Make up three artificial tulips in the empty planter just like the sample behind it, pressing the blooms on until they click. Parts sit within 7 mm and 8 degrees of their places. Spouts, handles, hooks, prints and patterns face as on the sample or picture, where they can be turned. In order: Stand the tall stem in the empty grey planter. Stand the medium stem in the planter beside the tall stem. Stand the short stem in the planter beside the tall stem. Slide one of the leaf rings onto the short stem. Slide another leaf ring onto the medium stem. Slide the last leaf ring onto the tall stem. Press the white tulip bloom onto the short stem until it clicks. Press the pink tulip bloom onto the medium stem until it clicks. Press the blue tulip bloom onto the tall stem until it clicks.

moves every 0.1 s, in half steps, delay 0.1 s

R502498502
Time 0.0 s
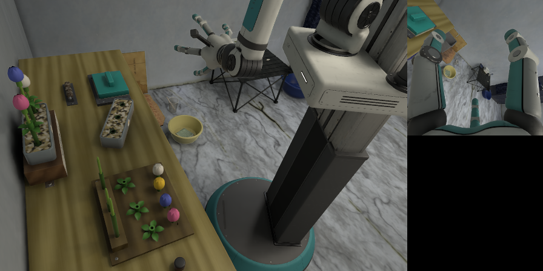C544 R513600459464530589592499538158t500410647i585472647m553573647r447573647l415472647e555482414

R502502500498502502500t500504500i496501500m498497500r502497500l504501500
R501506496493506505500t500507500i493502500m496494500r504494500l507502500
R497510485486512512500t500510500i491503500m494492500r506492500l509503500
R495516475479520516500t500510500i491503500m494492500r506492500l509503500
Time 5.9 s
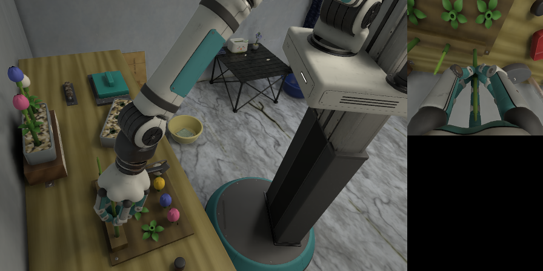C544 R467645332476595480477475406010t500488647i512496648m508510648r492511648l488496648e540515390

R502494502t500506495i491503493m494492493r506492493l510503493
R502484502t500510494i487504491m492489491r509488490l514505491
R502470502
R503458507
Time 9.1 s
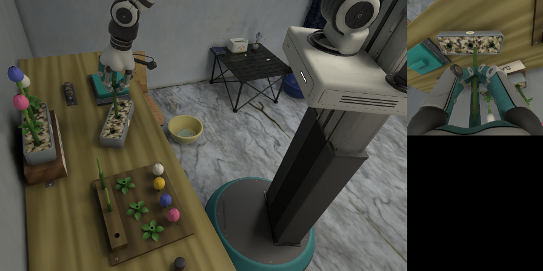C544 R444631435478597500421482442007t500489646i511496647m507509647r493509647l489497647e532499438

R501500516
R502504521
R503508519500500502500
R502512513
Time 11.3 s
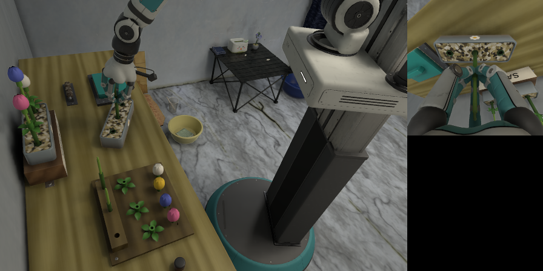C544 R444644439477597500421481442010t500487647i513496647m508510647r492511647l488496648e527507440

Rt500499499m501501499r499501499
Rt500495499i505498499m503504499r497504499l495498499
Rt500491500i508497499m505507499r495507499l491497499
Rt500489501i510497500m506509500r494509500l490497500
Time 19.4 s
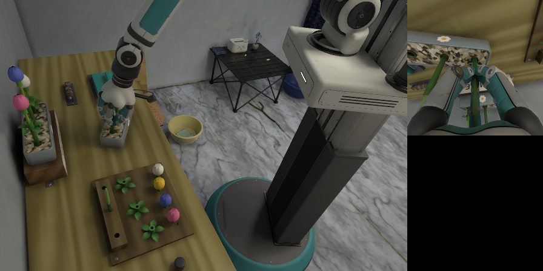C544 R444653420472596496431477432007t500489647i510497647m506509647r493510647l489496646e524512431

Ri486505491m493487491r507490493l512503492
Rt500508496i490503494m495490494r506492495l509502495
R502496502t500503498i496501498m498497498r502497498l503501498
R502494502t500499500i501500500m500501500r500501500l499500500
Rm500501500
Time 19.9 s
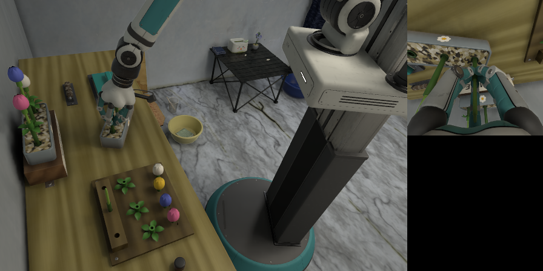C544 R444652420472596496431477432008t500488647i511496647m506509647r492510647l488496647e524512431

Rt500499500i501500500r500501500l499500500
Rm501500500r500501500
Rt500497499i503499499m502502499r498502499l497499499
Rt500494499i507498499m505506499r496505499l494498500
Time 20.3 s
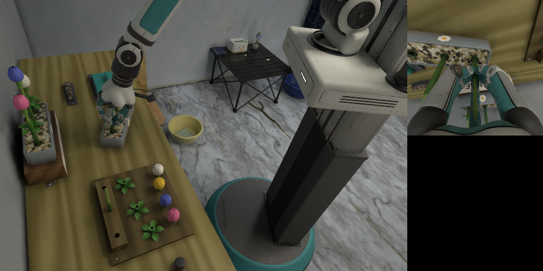C544 R444652420472596496431477432012t500486648i512496648m507511648r492512648l487496647e524512431

Rt500491499i509497499m506508499r495507499l491497500
R502486502t500490500i510497500m507509500r494508500l489497501
R502470502i508497500m505507500
R504444503t500496500r497504500l496499500
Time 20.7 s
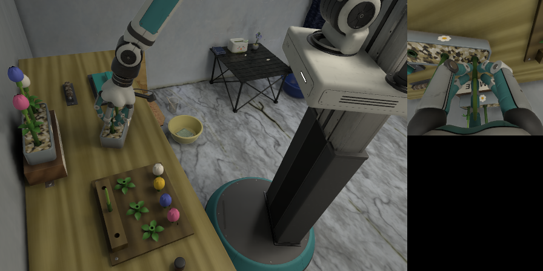C544 R444650420472596496431477432030t500476647i521493646m513518646r486519646l477493647e525510431

R504416501
R503398496
R504394491500498502500
R508404469499494504500
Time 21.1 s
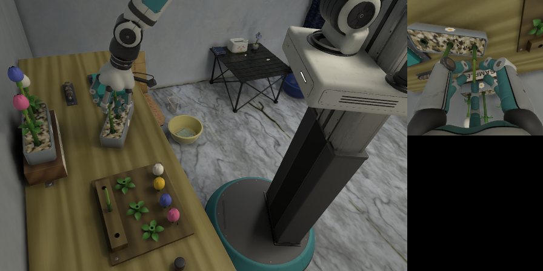C544 R444632419472596496431476432037t500474646i525492646m516521646r484521646l475492646e534497431

R514418444499490504500
R521444420499486504500
R522470404499482504500
R523494398499480504500
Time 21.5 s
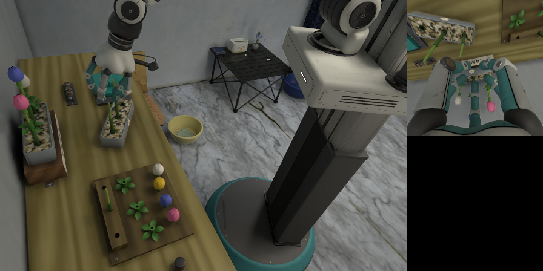C544 R447617405469595493438474426037t500474646i525492646m516521646r484521646l475492646e542490425

R521508398499480506500
R522520400497482506500
R524528403497482506500
R524536405497482506500
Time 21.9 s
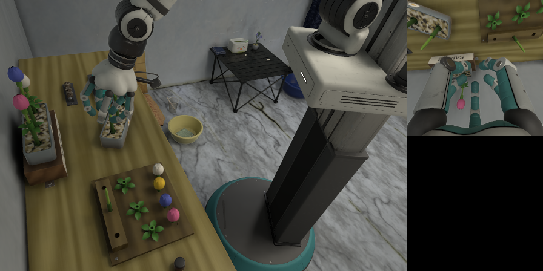C544 R452620382467594488450471418037t500474646i525492646m516521646r484521646l475492646e542492416

R522538404497482506500
R521542408497484506500
R520546412497484504500
R518544426497486504500
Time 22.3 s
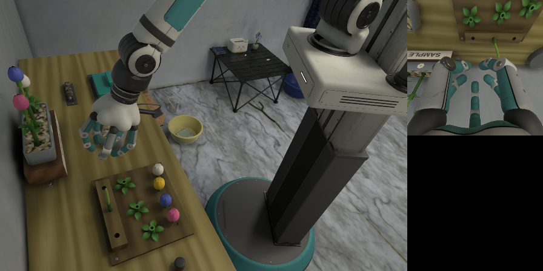C544 R456629361465592482462469413037t500474646i525492646m516521646r484521646l475492646e540500405

R514538444497490504500
R510526465498494502500
R507516483
R503508494
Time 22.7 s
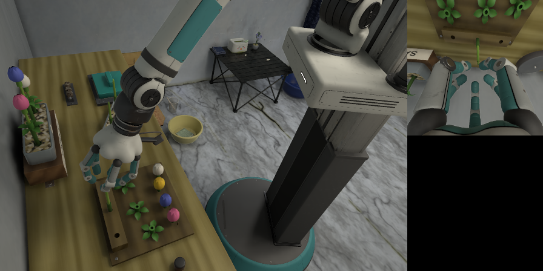C544 R458637350465591479468467411037t500474646i525492646m516521646r484521646l475492646e539505400

R502500500
hold
hold
R502512502
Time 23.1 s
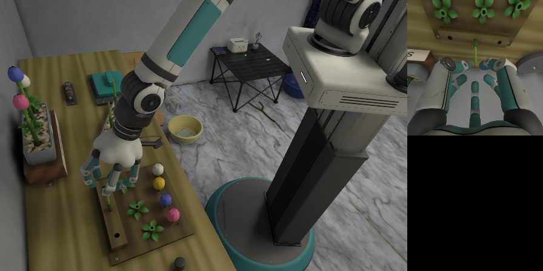C544 R458638349466591479468467411037t500474646i525492646m516521646r484521646l475492646e539506400

R502532502t500504500i496501500m498497500r502497500l504501500
R504558503t500505500i496502500m497496500r503496500
R504574503500498502500t500505500i496502500l505501500
R504578503t500505500i495502500m497496500r503496500l505501500
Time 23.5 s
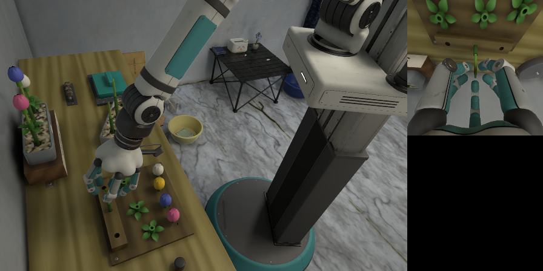C544 R458648349466591479469467411030t500478647i522493647m514519647r486519647l478493647e537511398

R502566502t500505500i495501500m497496500r503496500l505501500
R504546503t500505500i495501500m497496500r503496500l505502500
R502526502t500505500i495502500m497496500r503496500l505502500
R502510502t500505500i495502500m497496500r503496500l505502500
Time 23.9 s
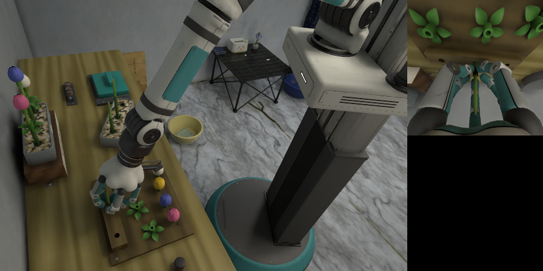C544 R458661349465591478469467411019t500484647i517494647m511515647r489515647l483494647e533521396

Rt500505500i495502500m497496500r503496500l505502500
Rt500505500i495502500m497496500r503496500l505502500
R502498502t500505500i494502500m497495500r503495500l506502500
R502496502t500500499i499500499m499499499r501499499l506502499
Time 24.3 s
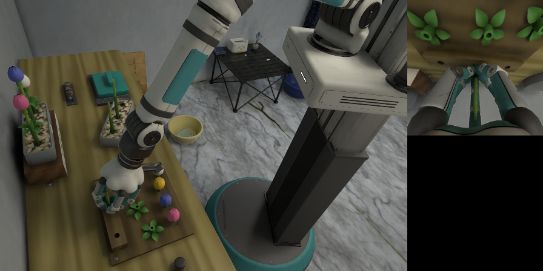C544 R458662349465591478469467411010t500489648i512496648m508511648r491512648l488497648e532523396

R502488502t500503499i496501498m498497498r503496498l504501498
R502476502t500506496i492502495m495493495r506492495l508502495
R501458504t500510495i487504492m492489493r508489492l512503492
R503446515500502500500t500508496i489504494m493491494r507490494l510503494
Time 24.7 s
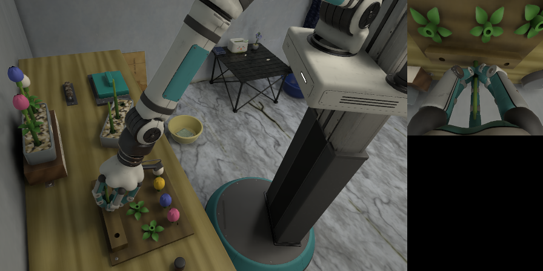C544 R458658349465591478469467411009t500489647i512496647m508510647r492511648l489497648e533521396

R504446543500506498500r506491494
R507454574500510498500r506492495
R509466593500512498500
R512476602500514498500
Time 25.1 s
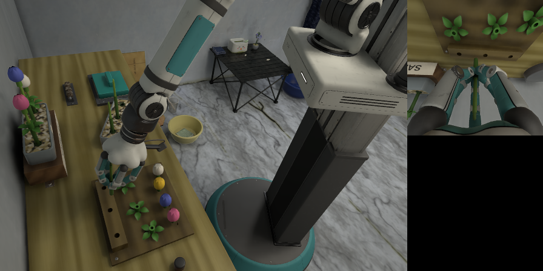C544 R460647363465592481463468413008t500489647i511496647m507510647r492510647l490497647e535508404

R513484606503516496500
R513486606503516496500
R515490606501516496500
R515492606501516496500
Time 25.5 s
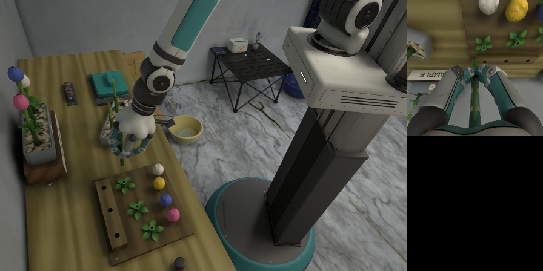C544 R462645386465593486452469418008t500489647i511496647m507510647r492510647l489497647e536500414

R515492608503518496500
R515494608503520496500
R513496608501520496500t500509495i489505493m493491494r507491494l511502494
R510498610501520496500
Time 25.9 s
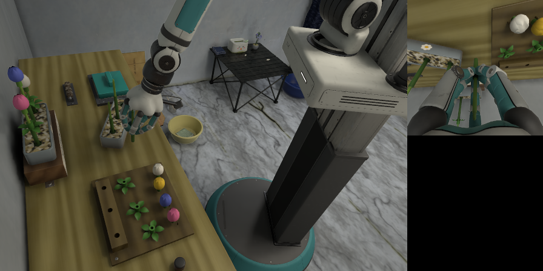C544 R465644406466594491442472424008t500489647i511496647m507510647r492510647l490497647e536497422

R506498611501520496500
R500500610501520496500i488504493l511503493
R494502609501520496500m493490493r508490493l512503493
R486502607500520498500
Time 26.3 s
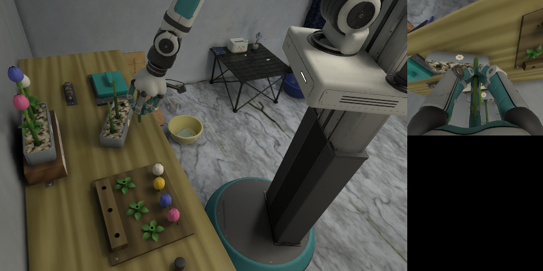C544 R465644432468595497428474435008t500490647i511497647m507510647r493510647l490497647e535496437

R473504603500520498500i488505493
R459506598501520496500
R446508586501516496500
R436508572500512498500
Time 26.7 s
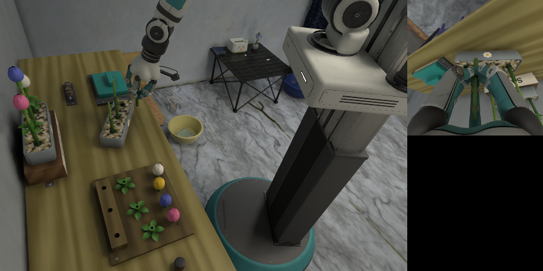C544 R456646453471596501419476446008t500490647i511497647m507510647r493510647l490497647e531501447

R440508550500508500500t500510494i487505492m492490493
R451506532500504500500
R470504517
R484504509
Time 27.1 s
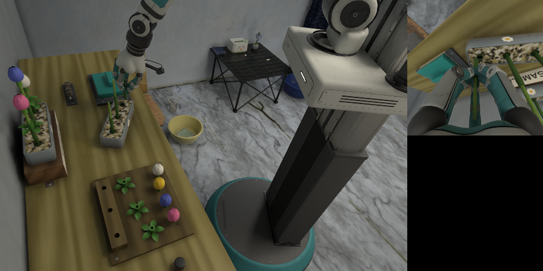C544 R445648461472596502417477449007t500490647i511497647m507510647r493510647l490497647e527508451

hold
hold
R502498500
hold
R502498500500502500500
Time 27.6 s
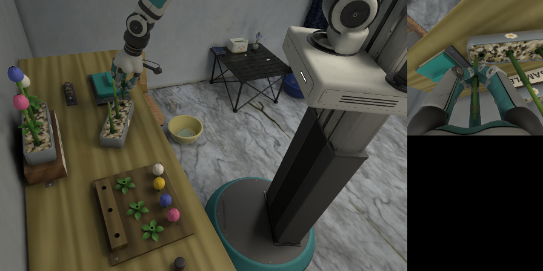C544 R444648462471596502417476449007t500490647i511497647m507510647r493510647l490497647e526509451

hold
R501498496502500500500
R502500488502500502500
R503502482502500502500
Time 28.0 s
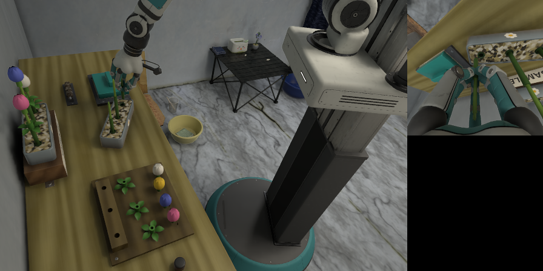C544 R444648460471596503417476449007t500490647i511497647m507510647r493510647l490497647e526509450

R503504482502500502500
R503508486502500502500
R501512492
R502512498
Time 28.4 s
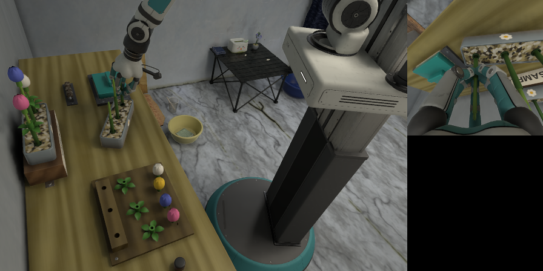C544 R444650457470595505417476449007t500490647i511497647m507510647r493510647l490497647e526509448

R502512502
R502518502
R502528500
R502530500l512502493
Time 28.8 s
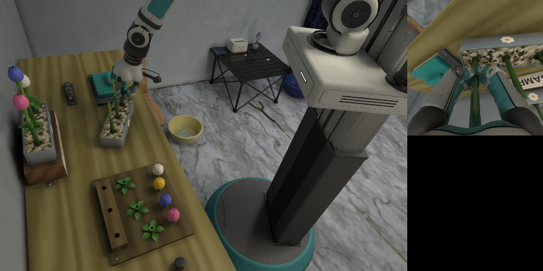C544 R444655457470595505417476449007t500490647i511497647m507510647r493510647l490497647e524513448

R502526500
R504520501
R504512501
R502506500t500508496i491505494m494492495r506493495l509500495
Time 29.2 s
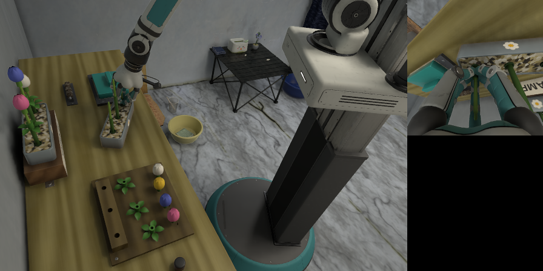C544 R444660457469595505417476449007t500490647i511497647m507510647r493510647l490497647e522516449

hold
hold
R502498502
hold
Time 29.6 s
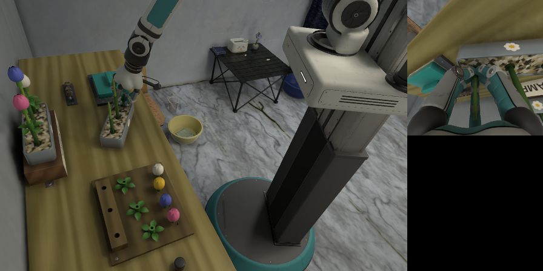C544 R444660457470595505417476449008t500490647i511497647m507510647r492510647l489497647e522517449

Rt500504498i495502498m497496498r503496498l505501498
R502496500t500499500i500499500m500499500r500499500l501500500
Rm501500500r500501500l499500500
R502496500i501500499m500501499r500501499
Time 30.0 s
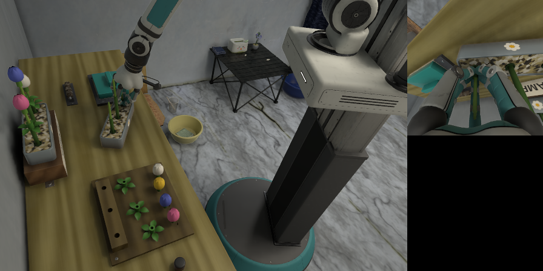C544 R444660457469595505417476449010t500488648i513496648m508511648r492511648l488496648e522517449

Rt500500499m500501499r500501499l499500499
Rt500499499i501500499m501501499r499501499
Rt500494500i505499500m503504500r497504500l496498500
Rt500491500i507497500m505506500r496506500l493497500
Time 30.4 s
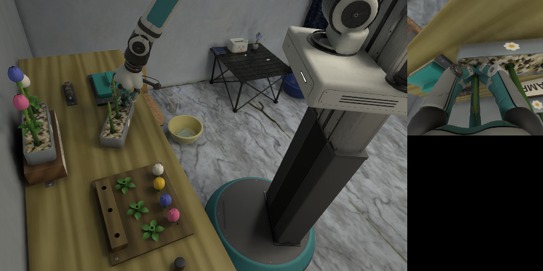C544 R444660457469595505417476449014t500486647i514496647m509512647r491513647l487496647e522517449

Rt500490500i509497500m506508500r494508500l490496500
Rt500491500i509497500m505507500r495507500l490497500
Ri506498500r497504500
Rt500497500
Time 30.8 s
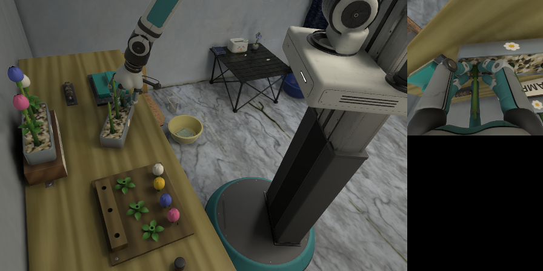C544 R444660457469595505417476449034t500475647i524493646m515520647r485521647l477493647e522517449

hold
hold
hold
R502484500
R502466500
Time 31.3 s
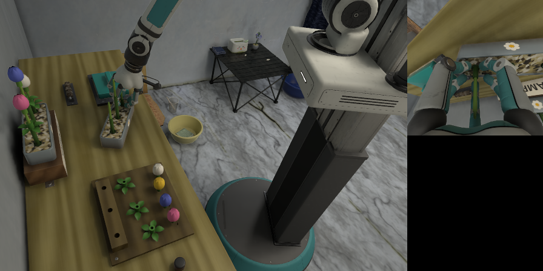C544 R444660457469595505417476449036t500474647i525492647m515521647r485521647l475492647e522517449

R502438500
R502414500
R503400496
R505396493500498498500
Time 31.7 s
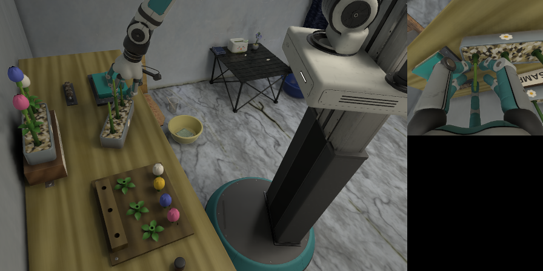C544 R444648457469595505417476449036t500474647i525492647m515521647r485521647l475492647e527508448

R512398480501496496500
R517406464499494496500
R525422444499490496500
R533440429499486494500
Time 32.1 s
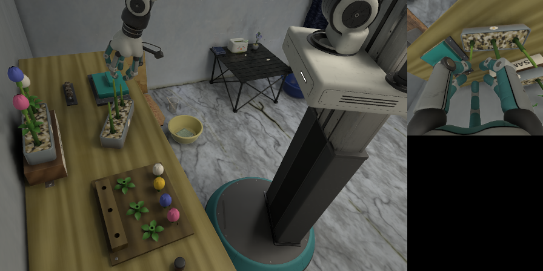C544 R447624451471596503419477446036t500474647i525492647m515521647r485521647l475492647e539491444

R540462416499484494500
R541480410499482494500
R543496408499482494500
R543506408499480494500
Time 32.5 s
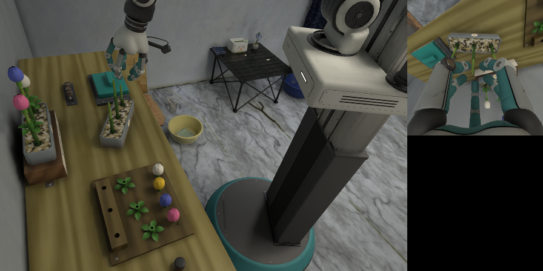C544 R455617432475597500425481436036t500474647i525492647m515521647r485521647l475492647e545485436

R545516411499480494500
R543522410499480494500
R543528412501480494500
R540532414501480492500
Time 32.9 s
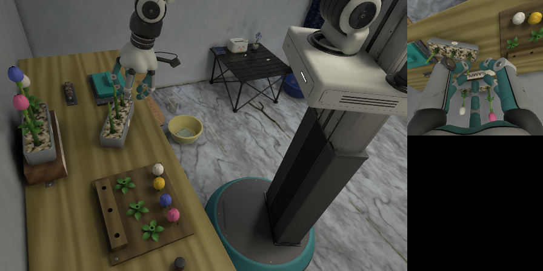C544 R464621411480598497435484426036t500474647i525492647m515521647r485521647l475492647e545486427

R538536414499480492500
R536538413499482494500
R534542415501482494500
R530546414501480494500
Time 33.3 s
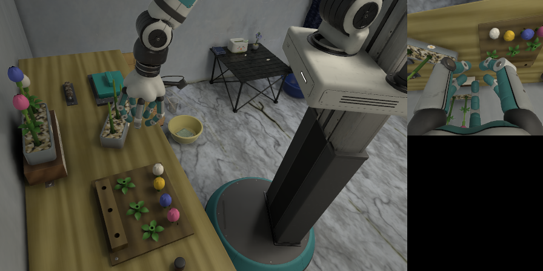C544 R473630391486599496446489417036t500474647i525492647m515521647r485521647l475492647e543491416

R524550415501482496500
R520552416501482496500
R513554417501484496500
R507556420501486496500
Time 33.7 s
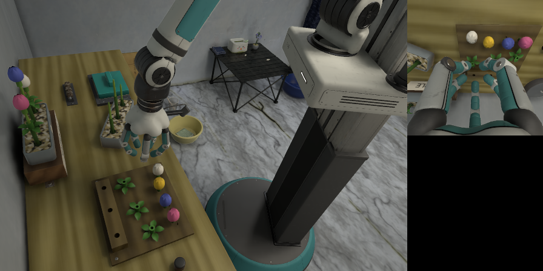C544 R477640375490599496456492410036t500474647i525492647m515521647r485521647l475492647e541498407

R498556424501488496500
R492554433501490496500
R490546453500492498500
R493536470
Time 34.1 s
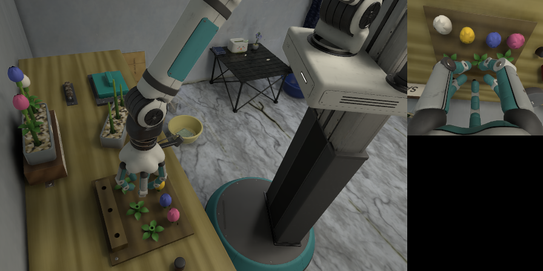C544 R476654356494600497465495406036t500474647i525492647m515521647r485521647l475492647e536516395

R496522487
R499510496
R500502500
R502498502500498500500
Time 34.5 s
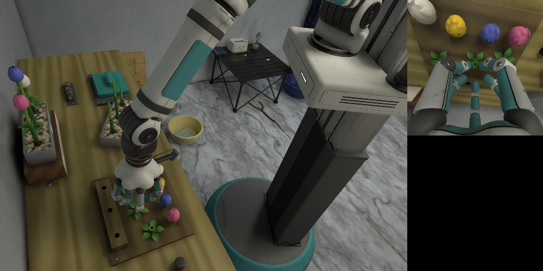C544 R475659353494600497466495406036t500474647i525492647m515521647r485521647l475492647e535520394

hold
hold
R502510502t500502500i498500500m499498500r501498500l503500500
R503522505498502500500t500506500i495501500m497496500r503496500l506501500
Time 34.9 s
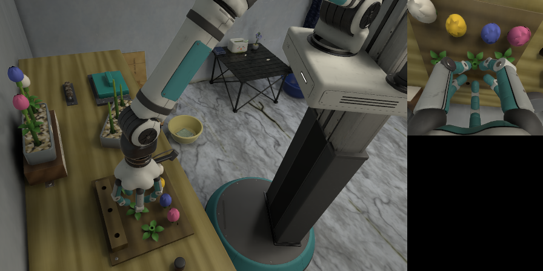C544 R475659353494600497467495406036t500474647i525492647m515521647r485521647l475492647e535520393

R503536507m497496500r503496500
R501544504t500506500i495502500m497496500r503495500l506502500
R502536502t500506500i495502500m497495500r503495500l506502500
R502522502t500505500i495502500m497496500r503495500l506502500
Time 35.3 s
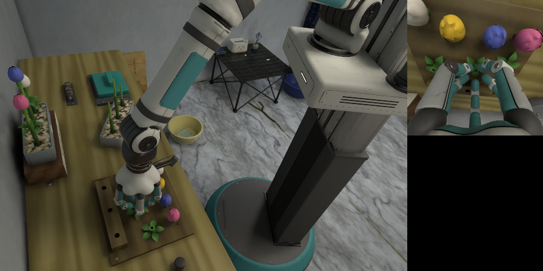C544 R475668354494600496466495406024t500481647i520494647m512517647r488516647l481494647e533527393

R502508502t500506500i495502500m497495500r504495500l506502500
Rt500506500i495502500m496495500r504495500l506502500
Rt500506499i494502499m496495499r504495499l506502499
Rt500501499i494501499m499499499r501499499l507503499
